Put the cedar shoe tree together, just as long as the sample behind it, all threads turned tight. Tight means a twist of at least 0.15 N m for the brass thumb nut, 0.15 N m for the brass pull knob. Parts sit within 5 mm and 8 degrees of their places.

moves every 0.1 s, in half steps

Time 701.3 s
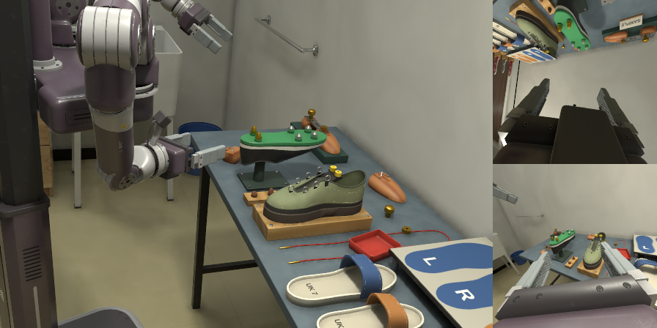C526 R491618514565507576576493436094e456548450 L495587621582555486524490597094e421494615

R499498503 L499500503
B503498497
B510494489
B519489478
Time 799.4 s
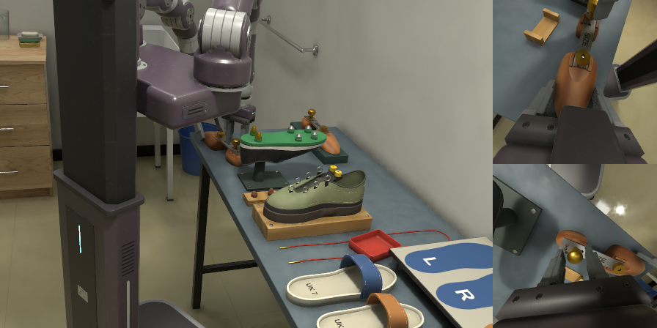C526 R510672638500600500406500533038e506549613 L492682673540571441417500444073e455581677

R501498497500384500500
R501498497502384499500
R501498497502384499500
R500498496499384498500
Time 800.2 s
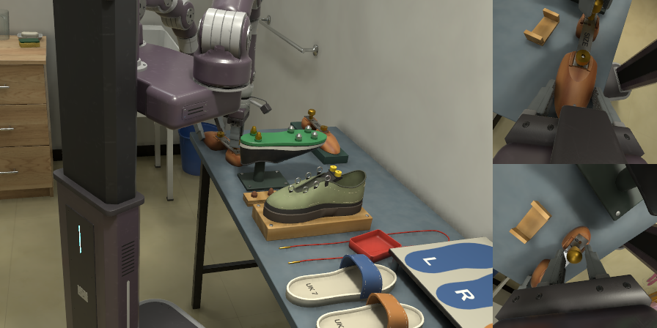C526 R511672638500600500478500402038e507549613 L492682673540571441417500444073e455581677

R499498498499386498500
R499498498499384498500
R501498497502384499500
R500498496500386500500
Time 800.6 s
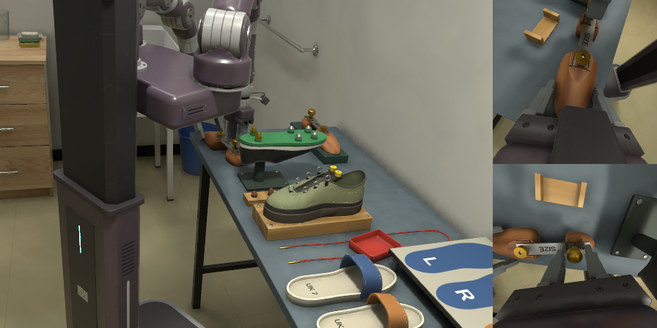C526 R511672638500600500570500429038e506549613 L492682674540571441417500444073e455581677

R500498496500392500500
R499498498502434499500
R499498498502478499500
R501498497500496500500
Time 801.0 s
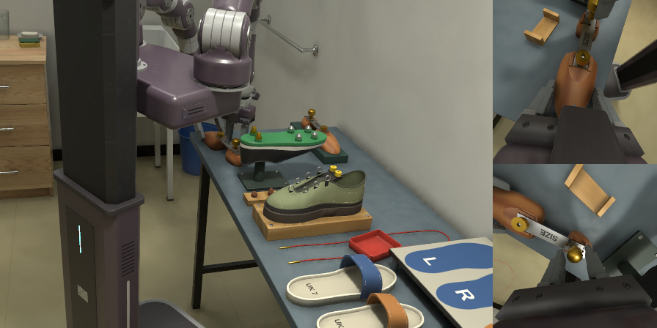C526 R510672637500600500593500463038e506549613 L492682673540571441417500444073e455581677

hold
hold
R499500498500550500462
R499500498500600500500
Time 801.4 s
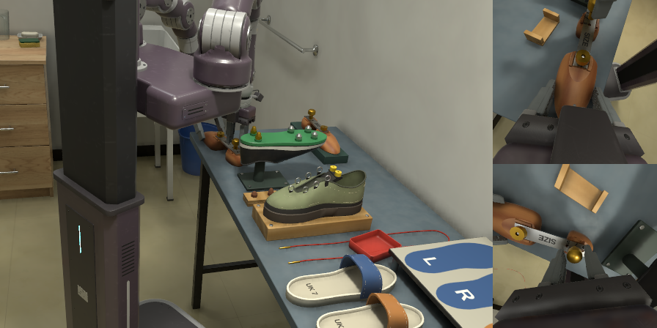C526 R511673638500600500580500440027e506549613 L492682673540571441417500444073e455581677

R499498498501614502500
R501498497501616502500
R501498497501618502500
R498498496500616500500
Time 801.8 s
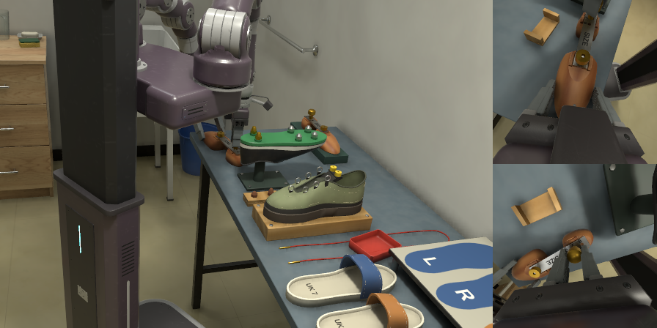C526 R511672638500600500503500400026e507549613 L492682673540571441417500444073e455581677

R498498496500614500500
R501498497501614502500
R501498497501616502500
R501498497501616502500
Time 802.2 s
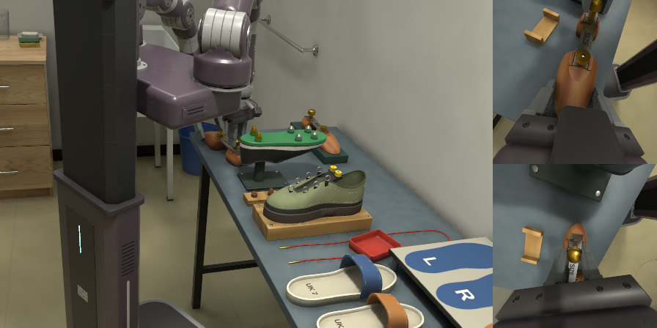C526 R511672638500600500425500434026e506549613 L492682673540571441417500444073e455581677

R499500498501616502500
R499500498501618502500
R500498496501616502500
R500498496501616502500
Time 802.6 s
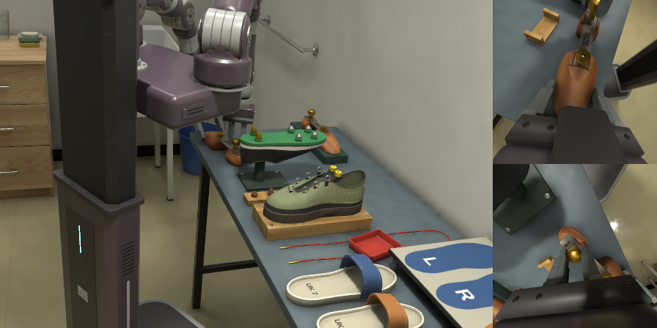C526 R511673637500600500402500518026e507549613 L492682674540571441417500444073e455581677

R499498498501616502500
R499498498501616502500
R499498498501616502500
R499498498501616502500
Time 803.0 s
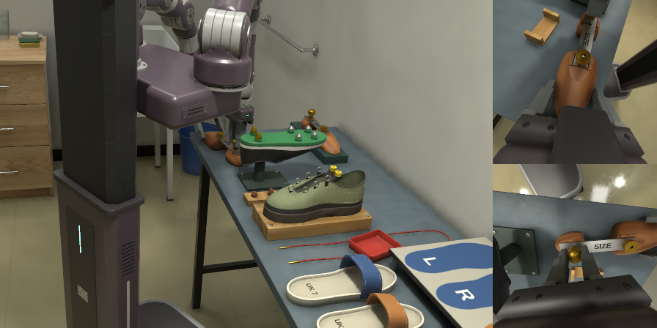C526 R511673637501600500452501588026e506549614 L492682673540571441417500444073e455581677

R499498498501616502500
R499498498501616502500
R499498498503616501500
R499498498503618501500
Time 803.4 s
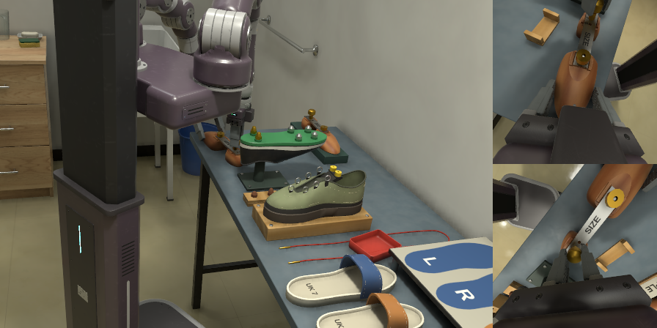C526 R511673637500600499539500592026e506549614 L492682673540571441417500444073e455581677

R500498500503616501500
R500498500501614502500
R500498500501616502500
R499498498502608499500
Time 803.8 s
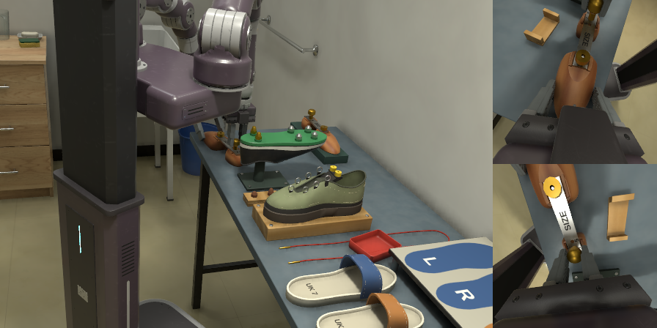C526 R511673638500600500596500528026e507549614 L492682673540571441417500444073e455581677

R501498497502566499500
hold
R501498497500504500500
hold
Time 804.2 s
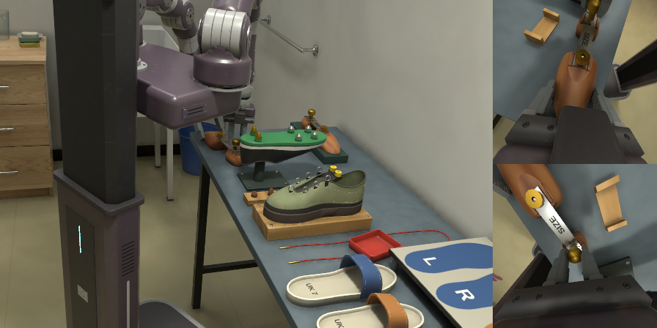C526 R511673638500600500600500509026e507549614 L492682673540571441417500444073e455581677

hold
R499498498500450500512
R499498498502400499500
R500498496502384499500
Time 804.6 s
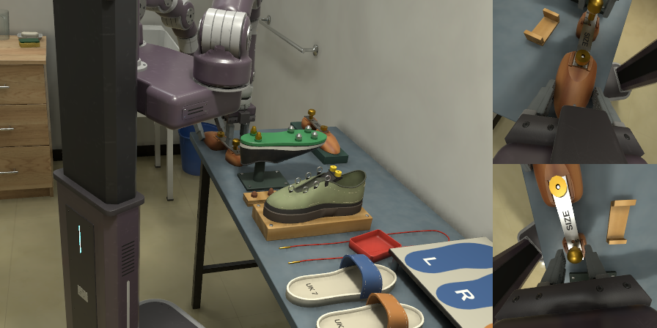C526 R511673638500600500584500555038e507549614 L492682673540571441417500444073e455581677

R500498496499384498500
R501498497499386498500
R499498498500386500500
R499498498500384500500
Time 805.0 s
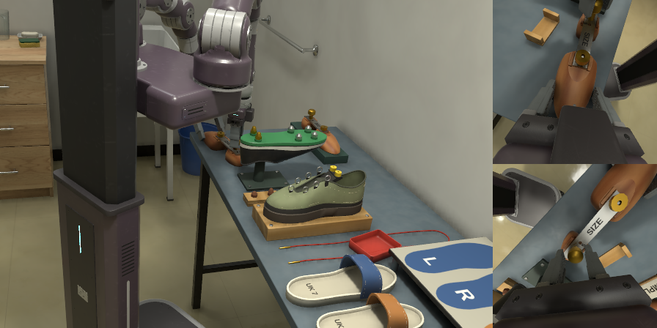C526 R511673638500600500510500600038e507549614 L492682673540571441417500444073e455581677

R501498497502384499500
R501498497502386499500
R501500497499384498500
R498500496499384498500
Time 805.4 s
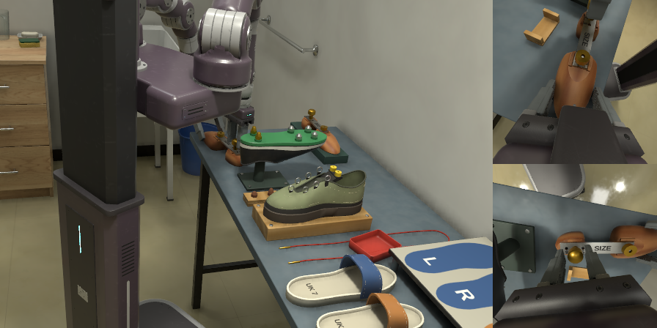C526 R511673638500600500429500570038e507549614 L492682673540571441417500444073e455581677

R498498496500384500500
R501498497500384500500
R501498497501386497500
R501498497501386497500
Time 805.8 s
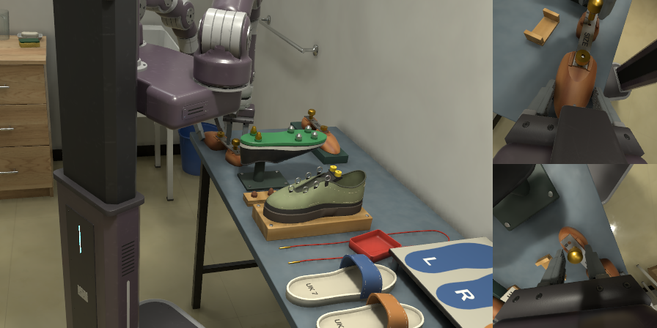C526 R511673638500600500401500489038e507549613 L492682673540571441417500444073e455581677

R499498498499382498500
R499500498499382498500
R501498497500384500500
R501498497500386500500
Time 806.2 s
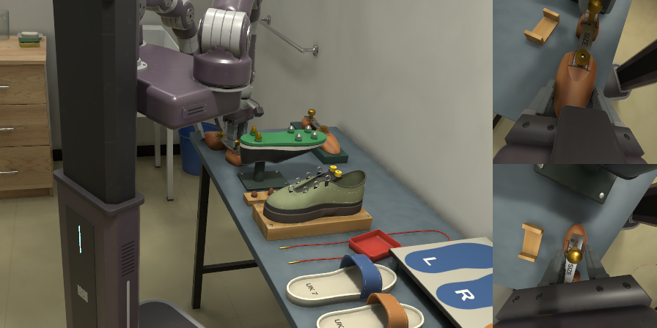C526 R511673638500600500447500415038e507549614 L492682674540571441417500444073e455581677

R501498497502386499500
R498498496501384497500
R498498496501382497500
R499498498500384500500
